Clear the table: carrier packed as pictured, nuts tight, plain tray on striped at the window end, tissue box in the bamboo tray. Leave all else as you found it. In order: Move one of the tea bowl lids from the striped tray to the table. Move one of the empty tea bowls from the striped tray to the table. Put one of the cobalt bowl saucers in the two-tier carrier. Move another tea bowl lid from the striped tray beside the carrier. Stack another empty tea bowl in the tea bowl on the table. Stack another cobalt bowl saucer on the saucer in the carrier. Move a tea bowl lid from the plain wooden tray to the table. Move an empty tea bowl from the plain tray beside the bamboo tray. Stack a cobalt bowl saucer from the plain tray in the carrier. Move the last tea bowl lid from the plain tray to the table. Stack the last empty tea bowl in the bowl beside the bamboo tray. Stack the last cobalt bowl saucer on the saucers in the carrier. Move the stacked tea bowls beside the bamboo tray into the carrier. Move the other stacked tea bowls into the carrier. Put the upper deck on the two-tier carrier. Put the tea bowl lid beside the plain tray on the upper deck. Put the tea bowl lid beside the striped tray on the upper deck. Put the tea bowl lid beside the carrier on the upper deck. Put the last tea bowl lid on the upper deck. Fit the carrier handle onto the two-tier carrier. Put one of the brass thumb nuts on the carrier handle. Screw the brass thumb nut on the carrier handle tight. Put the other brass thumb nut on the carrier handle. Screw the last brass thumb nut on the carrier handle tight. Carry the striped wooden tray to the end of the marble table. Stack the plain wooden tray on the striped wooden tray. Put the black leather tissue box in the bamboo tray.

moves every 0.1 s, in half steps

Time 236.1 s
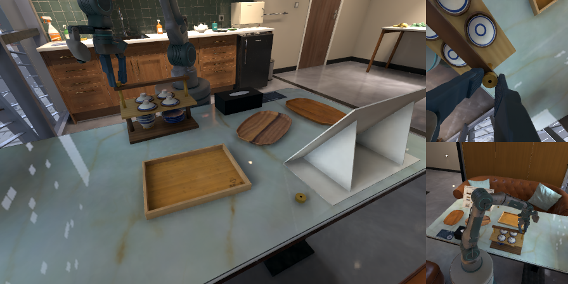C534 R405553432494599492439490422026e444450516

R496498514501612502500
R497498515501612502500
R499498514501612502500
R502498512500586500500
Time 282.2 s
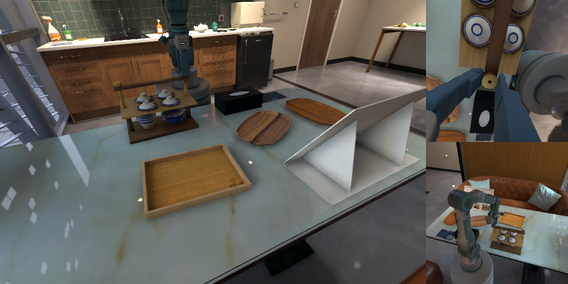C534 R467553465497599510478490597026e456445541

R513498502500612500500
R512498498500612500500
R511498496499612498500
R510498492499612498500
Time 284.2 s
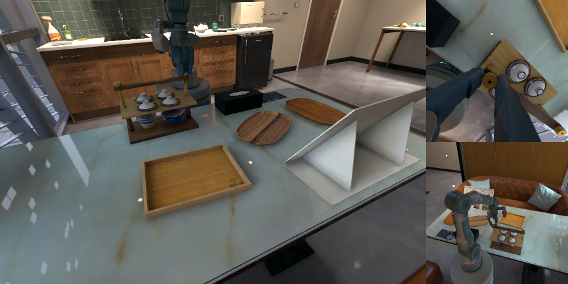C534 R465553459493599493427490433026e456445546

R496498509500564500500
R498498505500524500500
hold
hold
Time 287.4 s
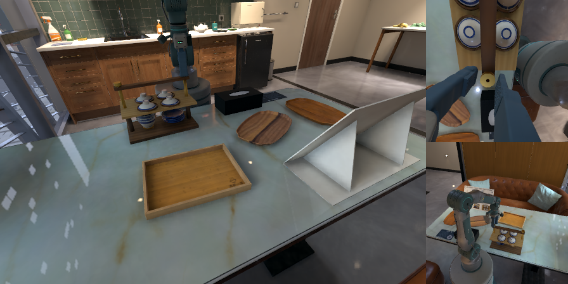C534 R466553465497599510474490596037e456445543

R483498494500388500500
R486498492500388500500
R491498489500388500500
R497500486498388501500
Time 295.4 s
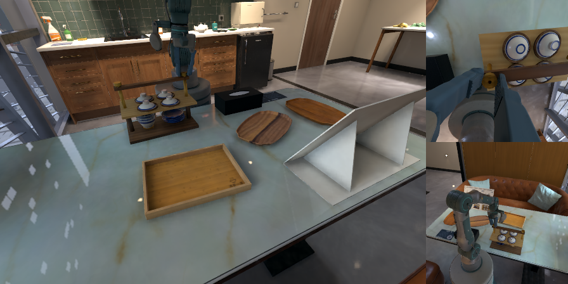C534 R464554461489599500401489496027e456445544

hold
R499498503500508500500
R500498509500548500500
R502498512500590500500
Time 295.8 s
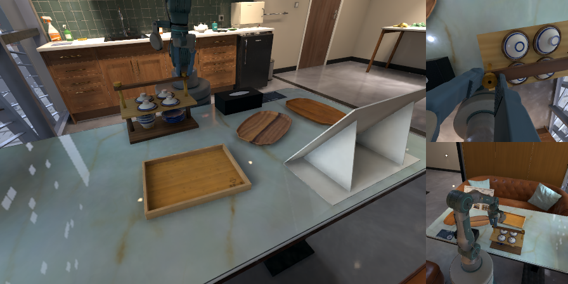C534 R464554461489599501401489511026e456445543

R504498516500612500500
R508498514500616500500
R509498511500614500500
R512498509500614500500
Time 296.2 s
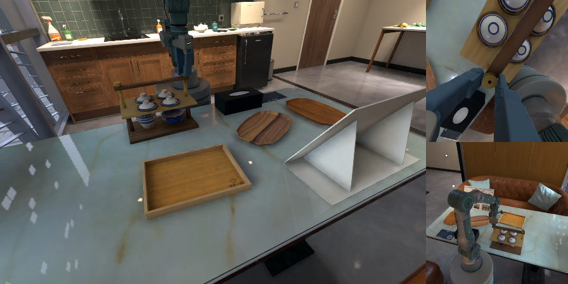C534 R465554464494599508443490581026e456445541

R513498507500616500500
R514498504500616500500
R513498499500614500500
R512498498500614500500
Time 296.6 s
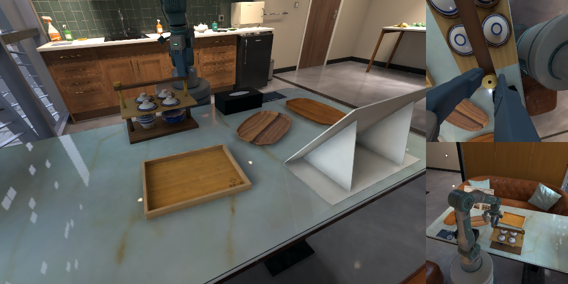C534 R468554465502599510524490596026e456445541

R511498494500616500500
R510498492500616500500
R506498490500614500500
R505498488497614499500
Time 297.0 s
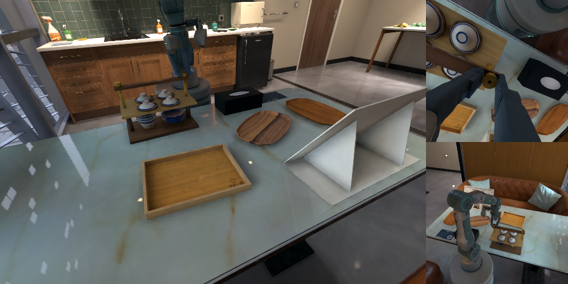C534 R471554463509599505589490544026e456445543

R500498488498614501500
R498498488500616500500
R495498487499616498500
R491498489497616499500
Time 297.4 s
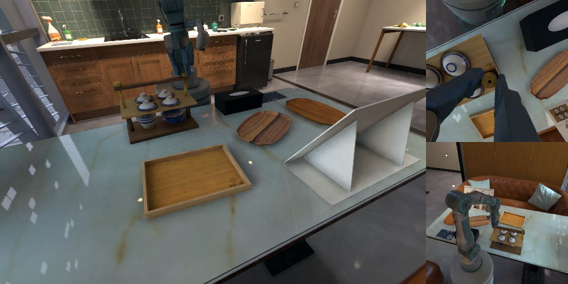C534 R471554460510599497592490462028e456445545

R489500492498616501500
R487500493498616501500
R485500497500616500500
R484500500500616500500
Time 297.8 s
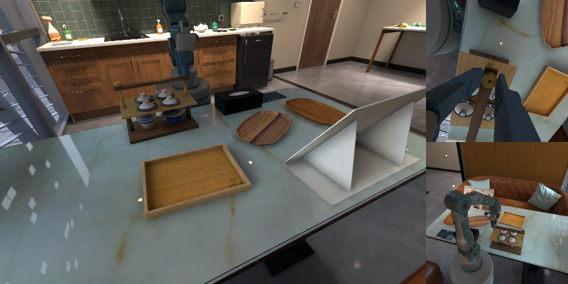C534 R469554457503599490531490405027e456445547

R484500504500616500500
R485500506498616501500
R487500509499616503500
R490500510501608502500
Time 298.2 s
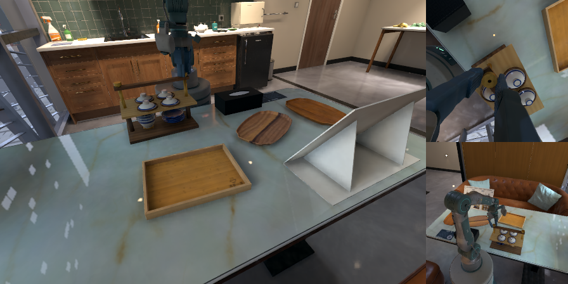C534 R466554458495599491448490415028e456445547

R493500508501568502500
R497500506500526500500
R499500503
hold
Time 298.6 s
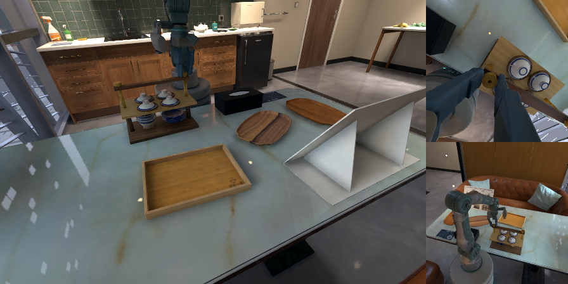C534 R465554459492599493425490435027e456445546

R499500503499504503500
R498498505499528503500
R495498507498550501500
R497498506500540500500
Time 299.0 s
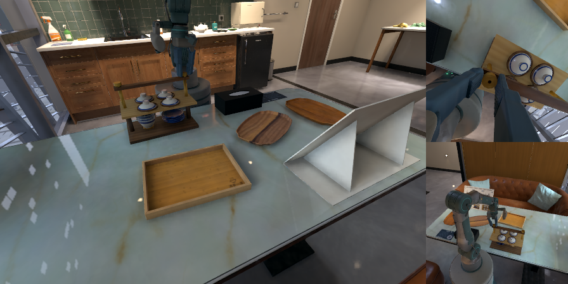C534 R464554459490599495414489450027e456445545

R498498505500516500500
hold
hold
R499498503500500500515
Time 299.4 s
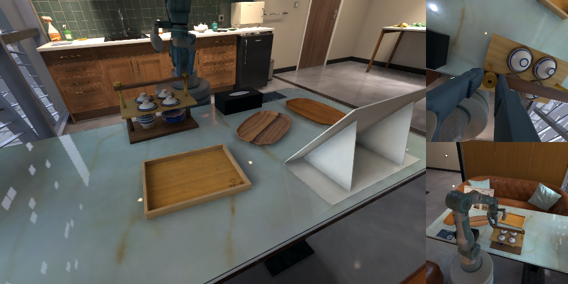C534 R464554460490599495411489457027e456445545

hold
hold
hold
R501490502
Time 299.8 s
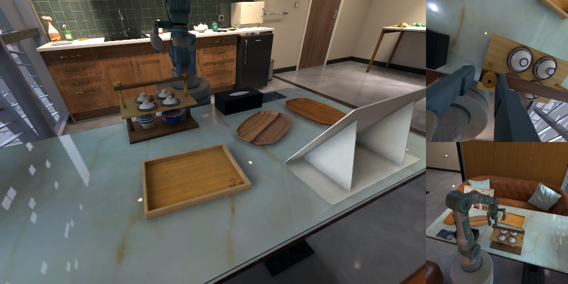C534 R464554460490599496411489457042e456445545

R498476501500498500500
R497460499500486500500
R498452501498468501500
R520462498497456499475
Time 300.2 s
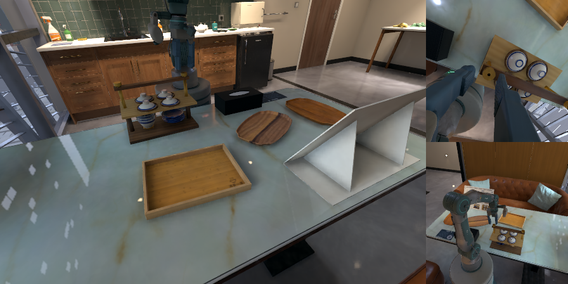C534 R464546459491599493419489443042e455445549

R554484495498452496500
R588506490500454496500
R610522487500458496500
R620528486499460494500
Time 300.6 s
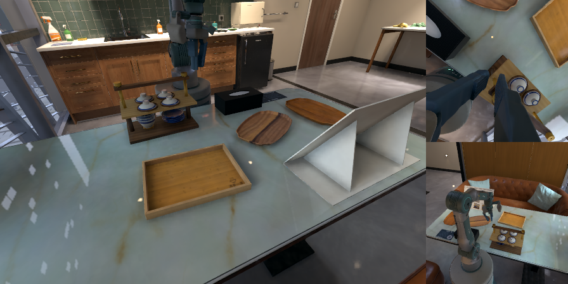C534 R484548456496599491442490420017e455445545

R623530487498460492500
R624530489499462489500
R624532489499462489500
R624532489500462491500
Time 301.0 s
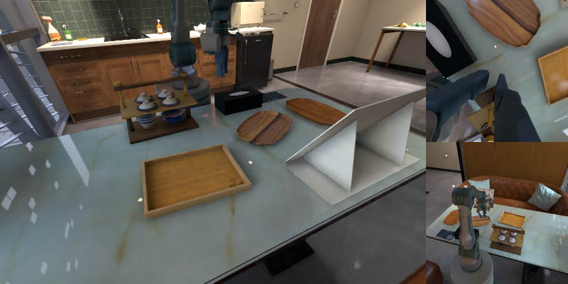C534 R511555453503599490467492406017e462446533

R624532489501460490500
R624532489501460490500
R621534488501462490500
R619536489501462490500
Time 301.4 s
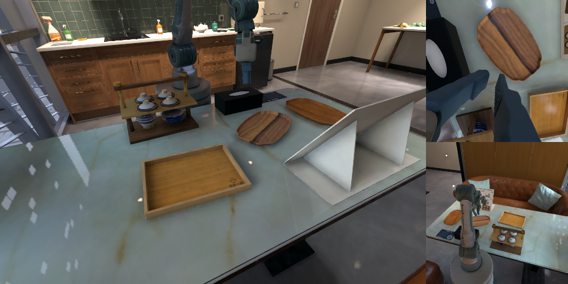C534 R537562450510599494495494400017e475450519

R619540489502462492500
R619542489502462492500
R619544489504462491500
R617544488504462491500
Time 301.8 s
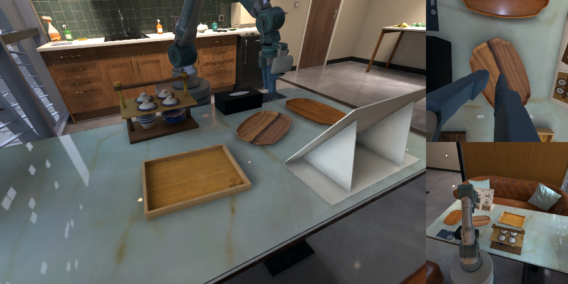C534 R563572447515599500524497403017e492459507

R617546488504464491500
R615548489503464494500
R615548489503462494500
R615548489505462493500
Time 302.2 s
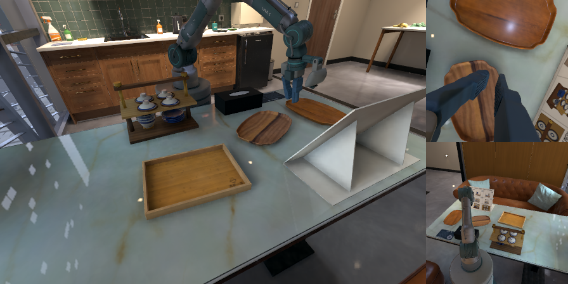C534 R588582445517598508550498413017e509474497

R615548489505464493500
R613548490505464493500
R607544491504466495500
R593538490504470495500
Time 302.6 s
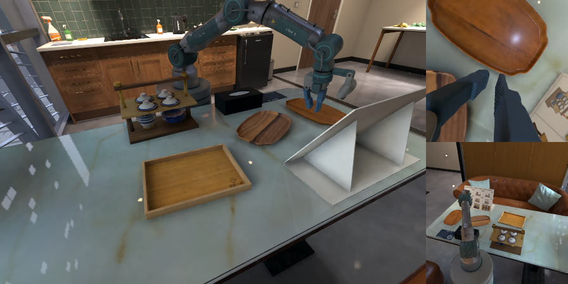C534 R611592442516597517571500429017e527498488

R567530493504478495500
R540518494503488496500
R517506498
hold
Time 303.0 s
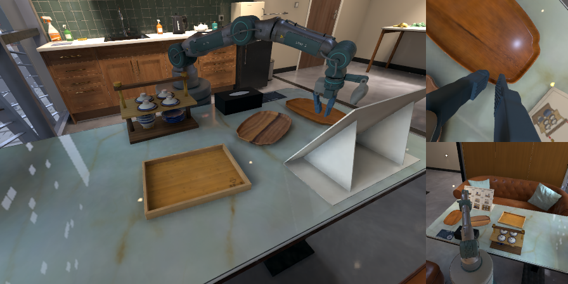C534 R619595441516597520576501436017e534515485

R498498501499500498500
hold
B499498500
B496490500
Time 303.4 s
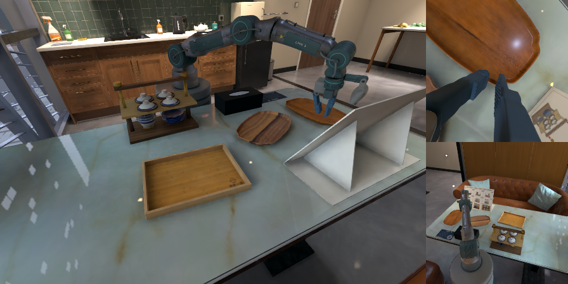C534 R619596441516597519577500436017e534515485

B492477500
B487464500
B483454500
R494496501 B480447501
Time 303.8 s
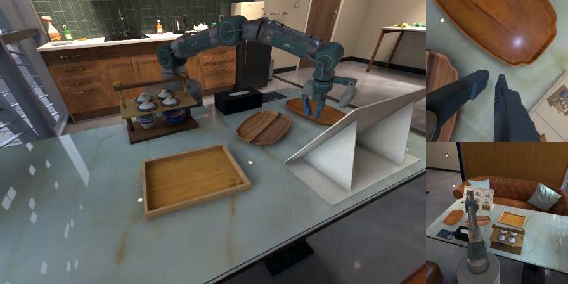C534 R603595434516597519577500436017e520515479

B478443501
B478443500
B480447500
B483455500
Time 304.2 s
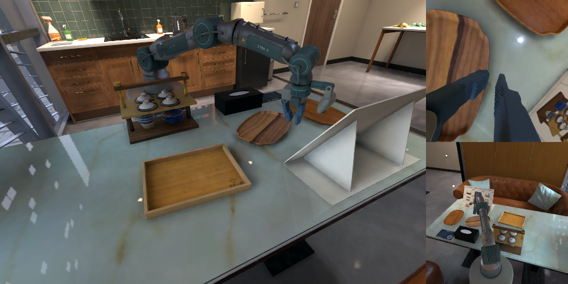C534 R580595424516597519577500436017e497515469

B487466500
B492478500
hold
hold
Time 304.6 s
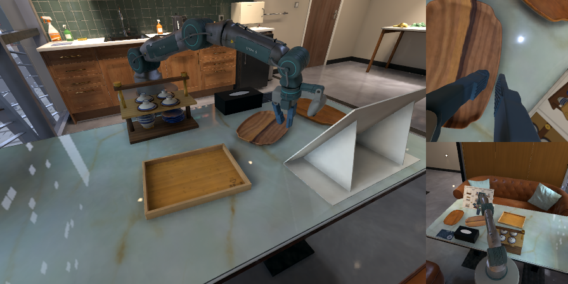C534 R572595420517597519577500436017e487515464

hold
hold
R496498500
R497510499
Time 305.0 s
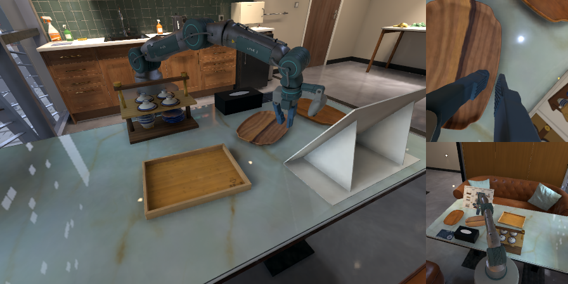C534 R573596420516597519577500436017e487515464

R498524496502502499500
R498534496
R498536496
R497530499499502498500
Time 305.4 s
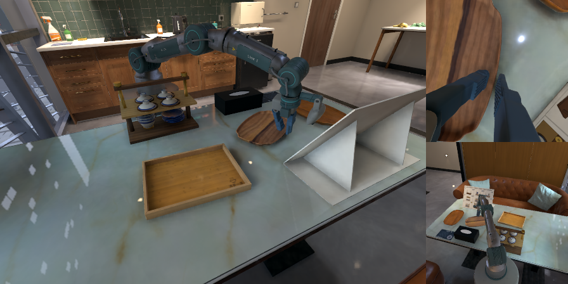C534 R573604419517597520576500435017e488519463

R494522501
R495514503
R496508502500500500500
R496504502
